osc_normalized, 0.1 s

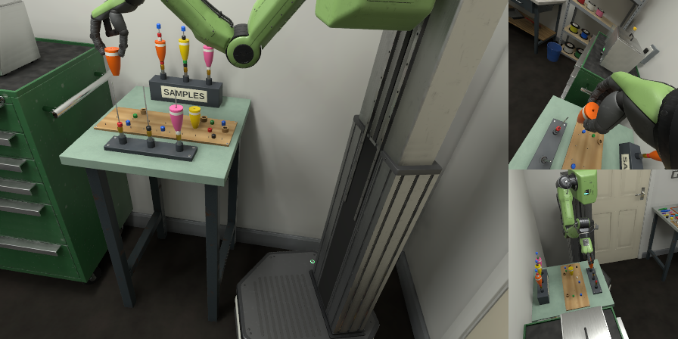R 587 -233 265, 2 6 -100, 93 -36 0, 31, tips 15 23 124, 24 69 125, 7 70 125, -10 41 61. Base. Camera 360 676 548, -14 -80 -59, -99 13 7

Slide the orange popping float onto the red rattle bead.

[0.013, 0.043, -0.004, -0.016, -0.001, 0.074, 0.66, 0.000, 0.000, 0.000, 0.000, 0.000, 0.000, 0.000, 0.000, 0.000, 0.000, 0.000, 0.000, 0.000, 0.000, 0.000]
